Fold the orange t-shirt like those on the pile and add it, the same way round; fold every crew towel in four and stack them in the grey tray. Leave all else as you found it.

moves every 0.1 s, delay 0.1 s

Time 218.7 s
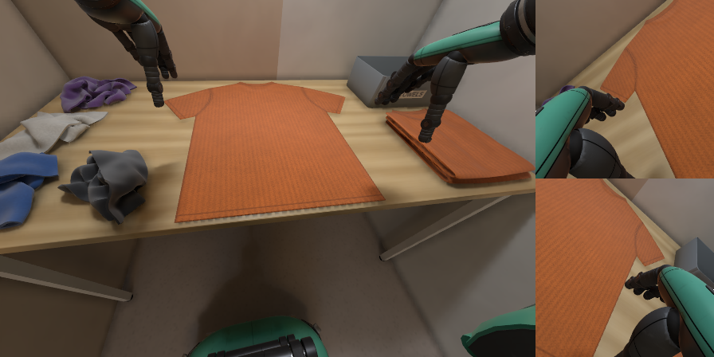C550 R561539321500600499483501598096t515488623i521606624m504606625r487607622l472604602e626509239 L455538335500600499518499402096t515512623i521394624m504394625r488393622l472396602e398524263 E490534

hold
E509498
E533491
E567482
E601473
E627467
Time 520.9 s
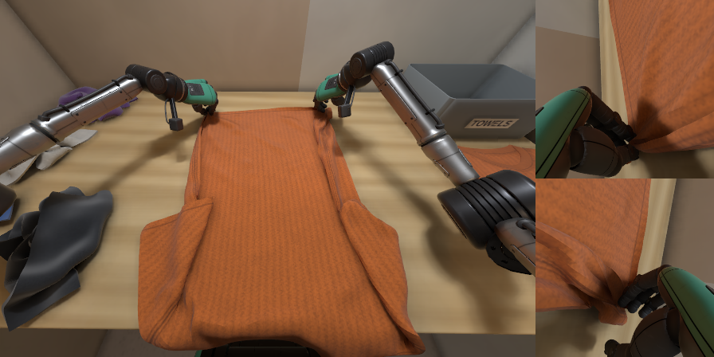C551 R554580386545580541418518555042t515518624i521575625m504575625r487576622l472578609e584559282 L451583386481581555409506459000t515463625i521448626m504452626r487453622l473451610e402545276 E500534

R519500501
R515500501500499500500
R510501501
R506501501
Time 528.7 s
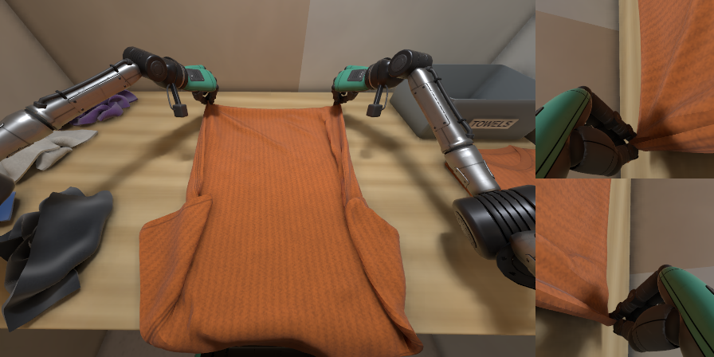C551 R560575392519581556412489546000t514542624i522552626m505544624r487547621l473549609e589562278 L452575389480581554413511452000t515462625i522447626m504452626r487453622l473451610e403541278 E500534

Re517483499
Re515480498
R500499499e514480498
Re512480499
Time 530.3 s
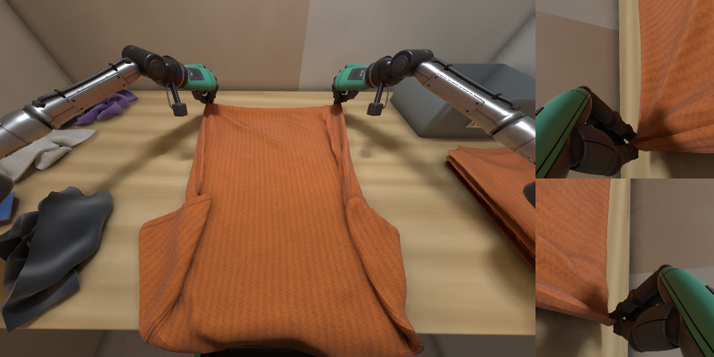C552 R560575391519581555412489546000t514543624i522552626m505544624r487547621l473549609e601544277 L452575389480581554413511452000t515462625i522447626m504452626r487453622l473451610e403541278 E500534

R501499507 L500499506501499499500
R502500510 L499500508
R502500513501500501500 L499500511501498499500
R503500514501501501500 L499500513
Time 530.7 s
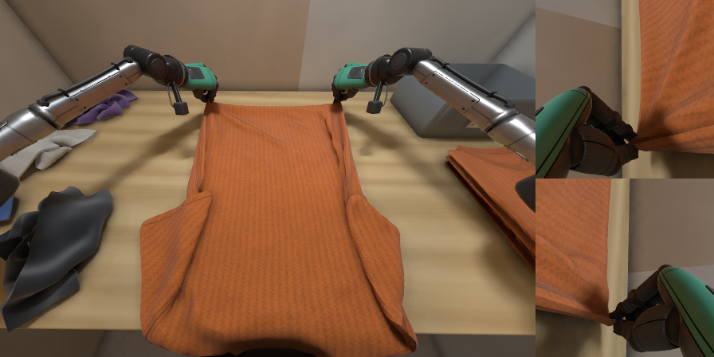C552 R560575394519581555412489546000t514543624i522552626m505544624r487547621l473549609e598544279 L452575391480581555414512451000t515462625i522447626m504452626r487453622l473451610e405541279 E500534

R503500515501501501500 L499499514501498499500
R502499515501501501500 L500499513501498499500
R502499514 L500500513501498500500
R501500514501501501500 L499501513501498500500
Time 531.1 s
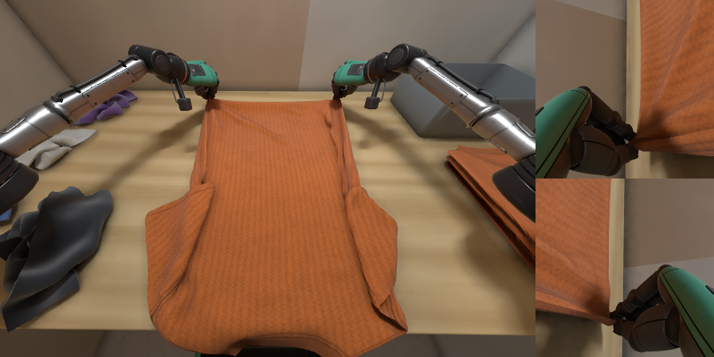C552 R561575400518581556413487547000t514543624i522552626m505544624r487547621l473549609e592544283 L452575396479581555415513449000t515462625i522447626m504452626r487453622l473451610e409541282 E500534

R501502513 L500503512500498500500
R500505513500502500500 L499505511500498500500
R500508512 L500508511
R500510512 L500510510500499500500
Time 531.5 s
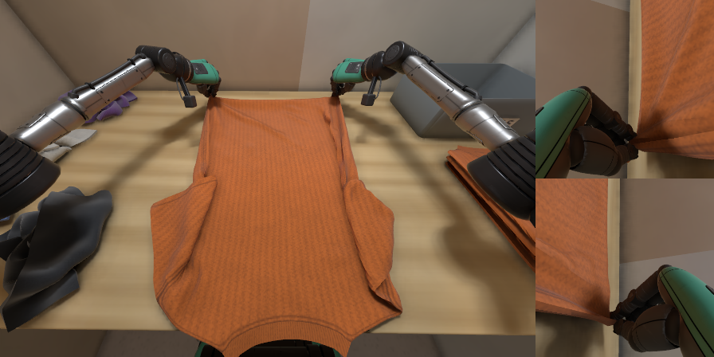C552 R561575405518581556413486548000t514543624i522552626m505544624r487547621l473549609e585543287 L452576401478581555416514447000t515462625i522447626m504452626r487453622l473451610e415541285 E500534

R501510510501501500500 L500510509500499500500
R500508508501502500500 L499508507
R501507505 L500506504501499500500
R500504503 L500504502
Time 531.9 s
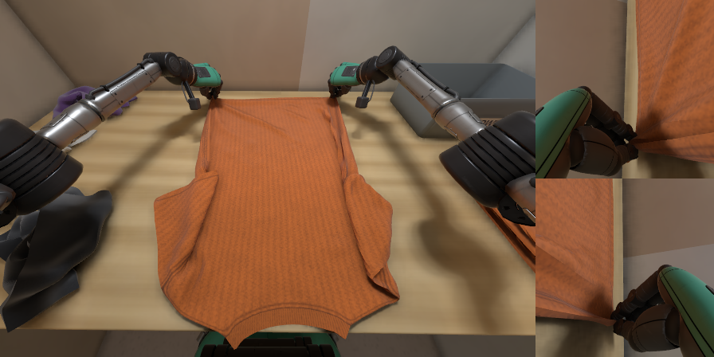C552 R562580410519581556414485550000t514543624i522552626m505544624r487547621l473549609e576541290 L452580405478581554417514445000t515462625i522447626m504452626r487453622l473451610e421543287 E500534

hold
hold
L500499500
R500500500
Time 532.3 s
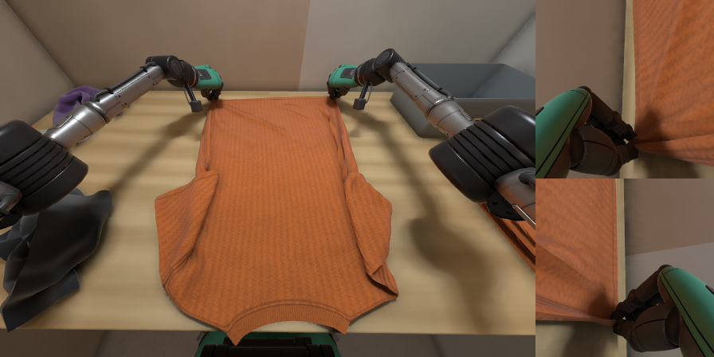C552 R562581411519580556415485550000t514543624i522552626m505544624r487547621l473549609e573541291 L452581406477581555418514445000t515462625i522447626m504452626r487453622l473451610e422543287 E500534

hold
hold
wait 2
R500499500
R500498500
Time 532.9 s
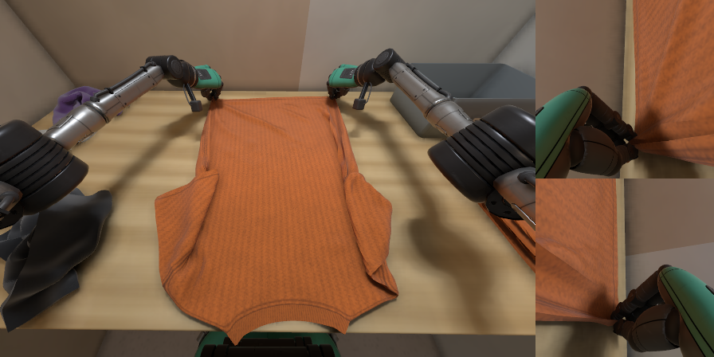C552 R561581411519580556415486550000t514543624i522552626m505544624r487547621l473549609e572540291 L452581406477581555418514445000t515462625i522447626m504452626r487453622l473451610e422543287 E500534

hold
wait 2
L498500500t506460477i497525487m501510493r500497500l499498500
L496500500t503481491i499507496m500495498r500492500l497490501
L494500499t501509499i499486500m500482501r498476501l498478501
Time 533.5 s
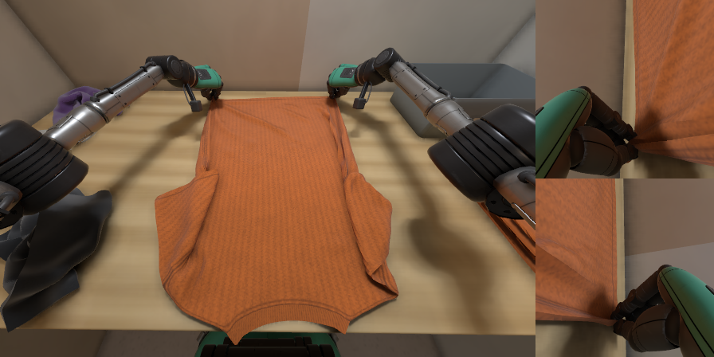C552 R561581411519580556415486550000t514543624i522552626m505544624r487547621l473549609e572540291 L451581406477581555418514445000t515462625i522447627m504452626r487453622l472451610e422543287 E500534

L493500499t501525501i499481499m500473502r499475500l500477500
L492500499t501530502i498479498m500476501r501482500
L493500499t500519501i499486498m501483499r502491499l501492499
L493499499t500505500i500496499m501494499l501495499
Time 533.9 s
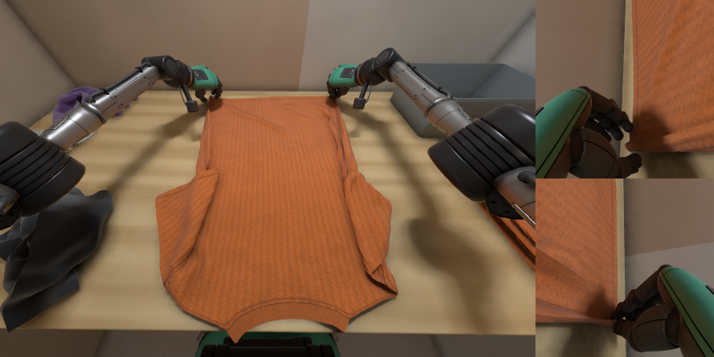C552 R561581411519580556415486550000t514543624i522552626m505544624r487547621l473549609e572540291 L449581406477580555418514445025t515472624i521431626m503433626r486430622l471429610e420543287 E500534

L493498499t500499500i501502500m500499500
L493497499
L494495499
L495493499t500499500m500501500
